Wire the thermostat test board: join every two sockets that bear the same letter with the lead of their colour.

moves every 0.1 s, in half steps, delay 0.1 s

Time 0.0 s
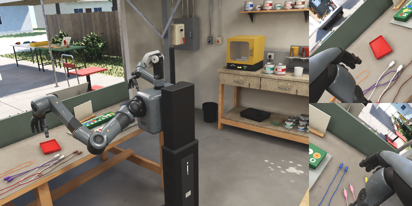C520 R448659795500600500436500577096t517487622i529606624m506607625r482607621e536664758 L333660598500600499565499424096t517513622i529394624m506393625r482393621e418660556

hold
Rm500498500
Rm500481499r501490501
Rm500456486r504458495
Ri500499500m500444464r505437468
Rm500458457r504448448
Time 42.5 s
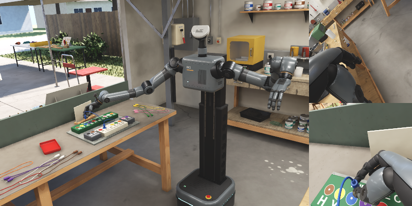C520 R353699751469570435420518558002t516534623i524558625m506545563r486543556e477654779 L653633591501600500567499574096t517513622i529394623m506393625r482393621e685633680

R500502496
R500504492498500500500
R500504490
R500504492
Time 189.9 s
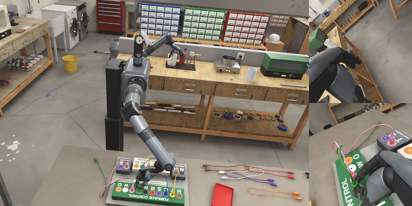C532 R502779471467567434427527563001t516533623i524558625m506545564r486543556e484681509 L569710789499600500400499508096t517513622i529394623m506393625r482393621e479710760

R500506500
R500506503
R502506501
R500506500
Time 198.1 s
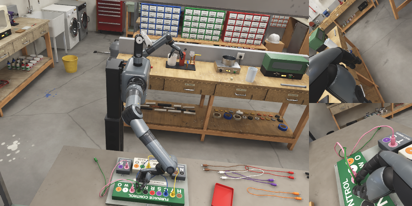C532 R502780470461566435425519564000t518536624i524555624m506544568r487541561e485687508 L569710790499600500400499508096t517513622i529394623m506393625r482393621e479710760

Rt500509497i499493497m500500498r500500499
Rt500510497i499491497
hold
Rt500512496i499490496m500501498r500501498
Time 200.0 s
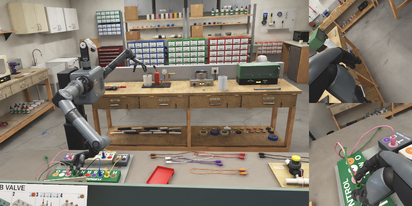C519 R377696543459566437428519567009t516528623i525564625m506544575r487540567e361603582 L457626859499600500401499513096t517513622i529394623m506393625r482393621e366626834

R504492508503500500500
R512478521
R512450534506498499500
R503416540509496502500
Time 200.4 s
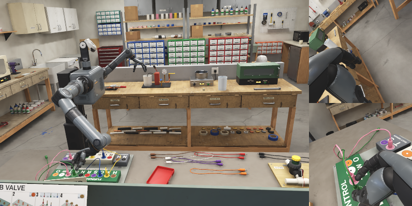C519 R379693546459567438428518567009t516528623i525564625m506544575r487540567e361601582 L457626859499600501401499513096t517513622i529394623m506393625r482393621e366626834

R474414548522490507500
R442448559540482513500
R417480565552476514500
R410494565558474513500
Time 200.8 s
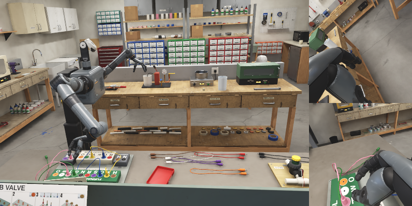C519 R371679557461576448420501561009t516528623i525564625m506544575r487540567e361581586 L457626860499600500401499513096t517513622i529394623m506393625r482393621e366626834

R410496565559474511500
R411498566558474509500
R410498568558474506500
R410502568559474504500
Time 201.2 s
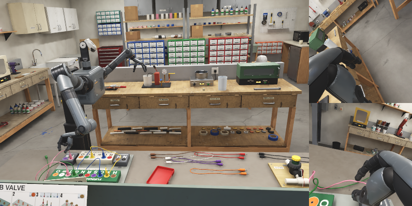C519 R352679573463590476411473537009t516528623i525564625m506544575r487540567e362567593 L457626859499600501401499513096t517513622i529394623m506393625r482393621e366626834

R411508566559474501500
R412520564557474500500
R414528563557472497500
R414536563558472496500
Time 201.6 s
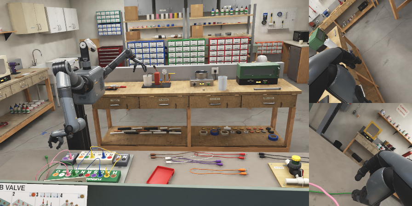C519 R333682588464593508407464504009t516528623i525564625m506544575r487540567e363562596 L457626859499600500401499513096t517513622i529394623m506393625r482393621e366626834

R412540564558472493500
R411542566556474492500
R423548557549476491500
R442558541538482493500
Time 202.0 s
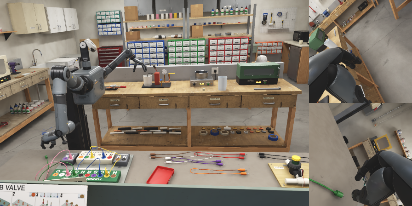C519 R314691603464585539408474471009t516528623i525564625m506544575r487540567e361568592 L457626859499600500401499513096t517513622i529394623m506393625r482393621e366626834

R467558525524490495500
R487552510
R499536502500498500500
R501516498
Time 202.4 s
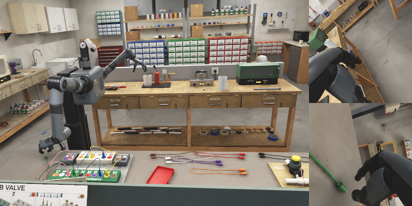C519 R308703608464580548409482462009t516528623i525564625m506544575r487540567e357580587 L457626859499600500401499513096t517513622i529394623m506393625r482393621e366626834

R501502498
hold
hold
hold
R500502500
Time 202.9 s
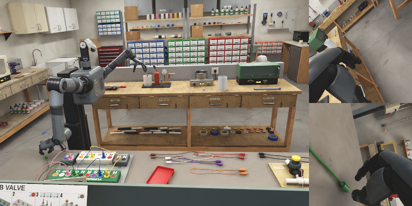C519 R308703608464580548409482462009t516528623i525564625m506544575r487540567e356583586 L457626859499600500401499513096t517513622i529394623m506393625r482393621e366626834

R497506500500502500500
R496508502
R495508504498502499500
R496510502498504499500
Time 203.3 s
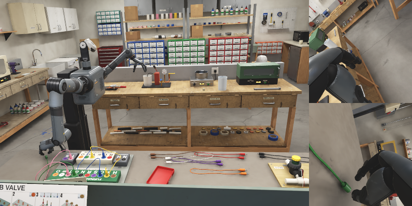C519 R307705608464580548409482463009t516528623i525564625m506544575r487540567e356584586 L457626859499600500401499513096t517513622i529394623m506393625r482393621e366626834

R496510502
R496508502500502500500
R496508502498502499500
R499510502
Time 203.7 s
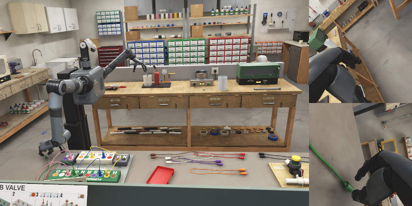C519 R306707609465581548408482465009t516528623i525564625m506544575r487540567e355585585 L457626859499600500401499513096t517513622i529394623m506393625r482393621e366626834

R499510502
R500512500
R500512500
R501512498
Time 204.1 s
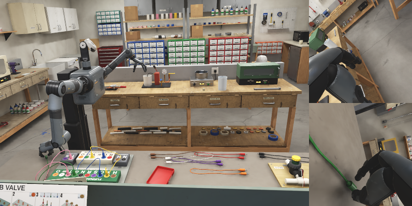C519 R306709609466581548408482465009t516528623i525564625m506544575r487540567e354588585 L457626859499600500401499513096t517513622i529394623m506393625r482393621e366626834

R500512500
R500512500
R500510500
R500510500
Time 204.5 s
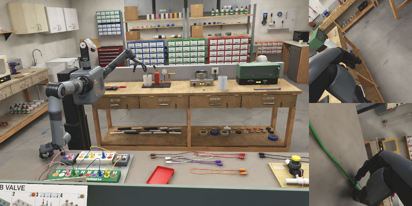C519 R306712609466581548408482465009t516529623i525564625m506544575r487540567e353590584 L457626859499600500401499513096t517513622i529394623m506393625r482393621e366626834

R500498500t502500500
R499498502t503499501
hold
hold
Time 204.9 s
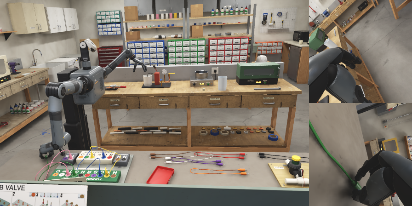C519 R306711609466581548408482465009t517529623i525564625m506544575r487540567e353590584 L457626859499600500401499513096t517513622i529394623m506393625r482393621e366626834

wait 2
R500508500t500504500i499495500
R500514500t500505500
R500516500t501505500i499494500
Rt503505500i500494500
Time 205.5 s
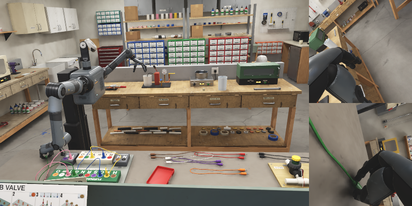C519 R306712609466581548408482465004t514532623i525561625m506544575r487540567e353591584 L457626860499600500401499513096t517513622i529394623m506393625r482393621e366626834

Rt503506500i500494500
Rt503504499i500495498
R500516503t503510497i499489496m500500498r500500498
R500512503t504517494i499483492m500500497r500500497
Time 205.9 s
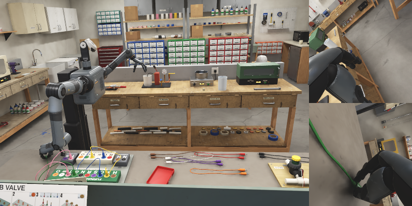C519 R306712609465581547408481465002t514533624i525559626m506544575r487540567e353591584 L457627860499600500401499513096t517513622i529394623m506393625r482393621e366626834

R502488501t504518494i498481492r500500497
R503456502502502497500t504518494i498480492m500500497r500500497
R504410501499508502500t505515495i499484493m500500497r500500497
R511388498493516502500t505514496i499486495m500500497r500500497
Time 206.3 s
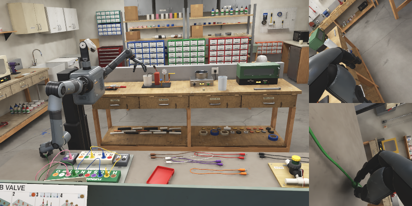C519 R306708609466581548408482466000t513535623i524557625m506544572r487540564e354587585 L457626859499600501401499513096t517513622i529394623m506393625r482393621e366626834

R525412493485534506500t506516495i499484493m500500497r500500497
R536450489477552511500t506518494i499483493m500500497r500500497
R540472483476560512500i499481492m500500497
R540480480476562515500m500500497r500501498
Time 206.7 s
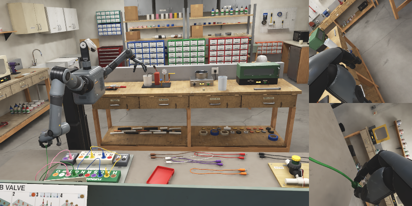C519 R311690608473585546404475490000t514535623i524557625m506544568r487540560e361569592 L457627860499600500401499513096t517513622i529394623m506393625r482393621e366626834

R542482481478562516500m500500497r500501498
R542480484477560518500
R544480485478560519500
R544480485480560520500m500501499r500501499
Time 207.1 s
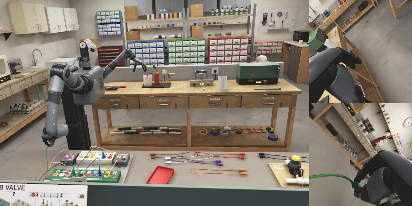C519 R320686603482590541414466537000t514535623i524557625m506544564r487541558e361566594 L457626859499600501401499513096t517513622i529394623m506393625r482393621e366626834

R543482482482560521500
R542482481485558524500
R542482481487558525500
R542480484487560525500
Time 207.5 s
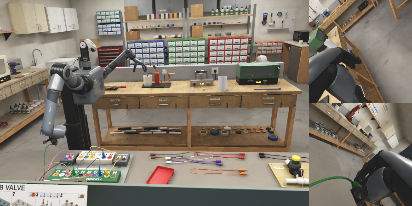C519 R330682600483592536446461574000t514535623i524557625m506545563r487542557e361565594 L457626859499600500401499513096t517513622i529394623m506393625r482393621e366626834

R544480485489560524500
R542480484491560526500
R542484481493560527500
R542486481494560528500
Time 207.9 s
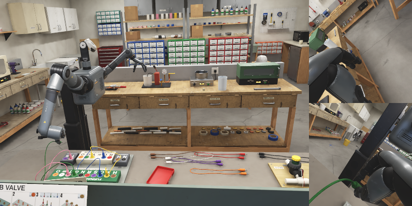C519 R339677596481592536491462592000t514535623i524557625m506545563r487542557e361566594 L457626859499600500401499513096t517513622i529394623m506393625r482393621e366626834

R542492481497558528500
R543496482499558529500
R543496482501560528500t507519493r500501500
R542498481503560527500
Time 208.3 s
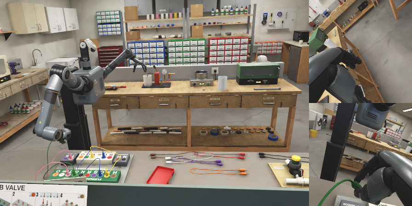C519 R348675592479588542539468586000t514535623i524557625m506545563r487542557e360567593 L457626859499600500401499513096t517513622i529394623m506393625r482393621e366626834

R540500480504558528500
R540500480505558526500
R542498481508560526500
R539500481510560527500
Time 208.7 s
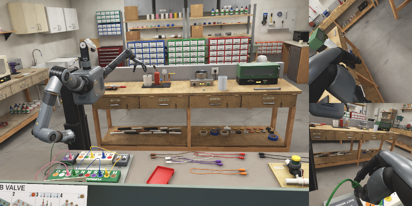C519 R357674588482582554578479559000t514535623i524557625m506545563r486543557e360569592 L457626859499600500401499513096t517513622i529394623m506393625r482393621e366626834

R539500481511560526500
R539500481514560525500
R539500481515558524500
R539502481516558522500
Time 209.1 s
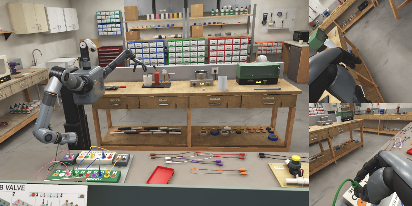C519 R367674584493574567598493517000t514535623i524557625m506545563r486543557e360570591 L457626859499600500401499513096t517513622i529394623m506393625r482393621e366626834

R539502481517560520500
R536504482520560520500
R536520482521558518500
R534538485518552516500
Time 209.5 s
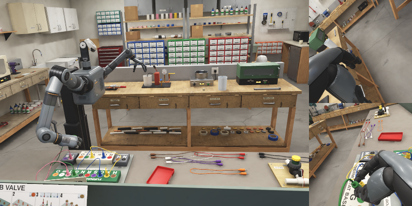C519 R375674581514564575596510474000t514535623i524557625m506545563r486543557e360569592 L457626859499600501401499513096t517513622i529394623m506393625r482393621e366626834

R522562491510534510500
R508578496504514505500
R501572498
R500552500
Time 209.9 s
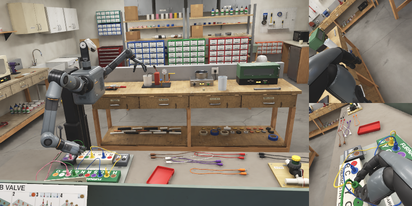C519 R381686579528559576585522451000t514535623i524557625m506545563r486543557e357576589 L457626860499600500401499513096t517513622i529394623m506393625r482393621e366626834

R499528502
Rt507515495i498484493
Rt507510498i499489496
Rt506508498i499491497
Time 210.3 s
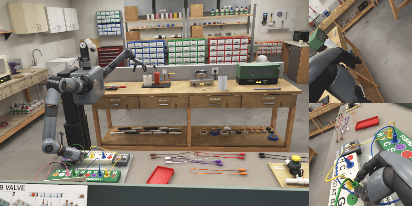C519 R381693578528559576585521451000t514535623i524557625m506545563r486543557e356581586 L457626859499600501401499513096t517513622i529394623m506393625r482393621e366626834

hold
Rt503510497
hold
hold
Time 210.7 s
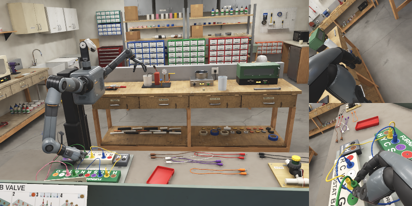C519 R381693578528559575585521451002t517533624i524558625m506545563r486543557e356581586 L457626859499600501401499513096t517513622i529394623m506393625r482393621e366626834

R500492500
R500482500500500503500
R500476507
R498474519499500504500
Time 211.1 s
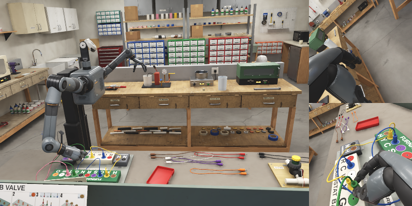C519 R381691579528559575585522451002t516533624i524558625m506545563r486543557e356579587 L457626859499600501401499513096t517513622i529394623m506393625r482393621e366626834

R497484530
R497500535
R498516526
R500526510
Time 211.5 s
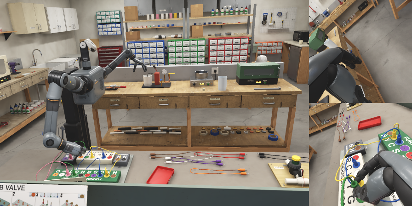C519 R380688584527560575584524451002t516533624i524558625m506545563r486543557e358574589 L457626860499600500401499513096t517513622i529394623m506393625r482393621e366626834

R500526500
R500520497
R500512500t501510497
hold
